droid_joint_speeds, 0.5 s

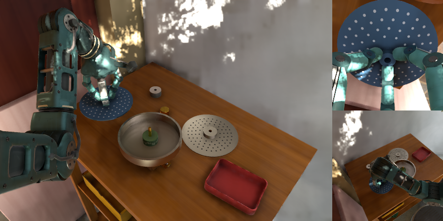R joints -41 31 99 -29 -100 -145, 474 271 115, 0 -1 -100, -99 12 0, 18, tips 0 -17 151, 15 9 151, -15 9 151. Torso joints 662. Camera 152 -213 583, 57 46 -68, 64 -77 0

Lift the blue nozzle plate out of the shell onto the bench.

[-0.04, -0.15, -0.39, -0.01, 0.45, 0.29, 0.98, 0.000, 0.000, 0.000, 0.000, 0.000, 0.000, 0.000, 0.000, 0.000, 0.000]
